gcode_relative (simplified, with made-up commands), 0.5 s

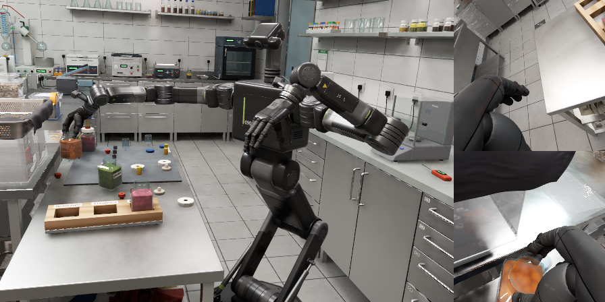R 538 -668 155, 33 6 -94, 16 -99 0, 44, tips 15 19 124, 24 77 125, 7 78 125, -10 42 56, -22 42 51. L 401 337 305, 0 0 -100, -97 25 0, 96, tips 15 12 123, 21 -106 124, 4 -106 125, -13 -107 122, -28 -104 102. Base. Camera 1233 1053 585, -67 -70 -26, -73 68 5

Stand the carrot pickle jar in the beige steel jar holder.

T1 G91 G1 X8.1 Y37.6 Z11.3 A0.1 B0.1 C2.7 S29.5
T2 G91 G1 X0.0 Y-0.3 Z0.1
